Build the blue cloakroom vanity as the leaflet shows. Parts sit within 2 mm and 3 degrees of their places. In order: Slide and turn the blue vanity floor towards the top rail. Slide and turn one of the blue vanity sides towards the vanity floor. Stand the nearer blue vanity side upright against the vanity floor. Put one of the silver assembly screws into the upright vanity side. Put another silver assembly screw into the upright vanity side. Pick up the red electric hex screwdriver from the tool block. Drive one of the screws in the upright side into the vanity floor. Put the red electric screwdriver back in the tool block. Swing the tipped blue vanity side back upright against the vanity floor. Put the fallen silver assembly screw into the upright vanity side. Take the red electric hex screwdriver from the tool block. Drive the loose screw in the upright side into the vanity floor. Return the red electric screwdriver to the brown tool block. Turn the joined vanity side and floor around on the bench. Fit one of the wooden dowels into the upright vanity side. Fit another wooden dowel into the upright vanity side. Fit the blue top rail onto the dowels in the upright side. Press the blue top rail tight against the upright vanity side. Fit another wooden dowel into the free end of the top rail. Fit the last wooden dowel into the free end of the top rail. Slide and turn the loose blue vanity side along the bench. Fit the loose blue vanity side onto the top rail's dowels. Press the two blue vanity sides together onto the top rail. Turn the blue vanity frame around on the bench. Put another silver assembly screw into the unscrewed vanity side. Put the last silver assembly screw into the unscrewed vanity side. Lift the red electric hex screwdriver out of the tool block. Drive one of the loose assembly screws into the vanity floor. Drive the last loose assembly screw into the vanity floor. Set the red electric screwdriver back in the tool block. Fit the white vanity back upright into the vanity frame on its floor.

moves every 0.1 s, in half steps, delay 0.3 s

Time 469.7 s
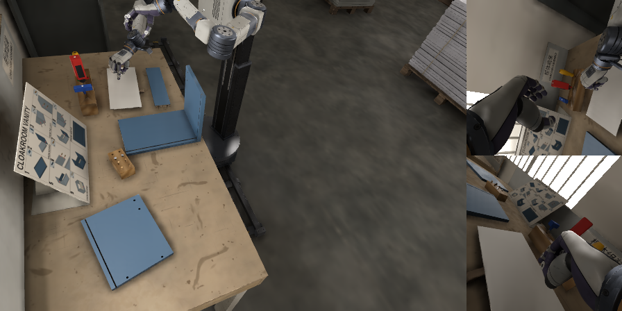C550 R399737546482590459463455418000t521544580i518547624m506544574r490540566l478539560e409686660 L430666540469584455595522476050t515486624i521421625m504421625r487420622l473418609e527636488

B529561552
B529556550
B528550546
B527544542
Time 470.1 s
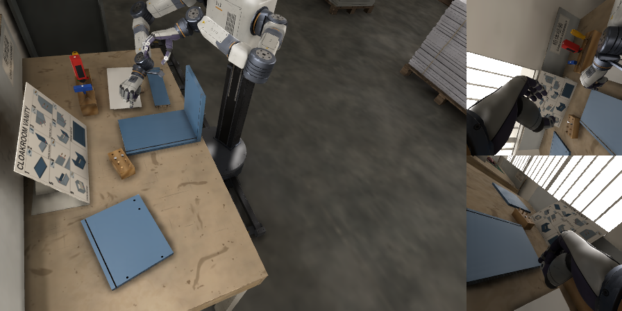C550 R426737498489590457477456413000t521544580i518547624m506544574r490540566l478539560e416686613 L458667497477584451597522492050t515486624i521421625m504421625r487420622l473418609e560636461

B526538537
B523533532
R497500502500500500500 B519527526
B516520521
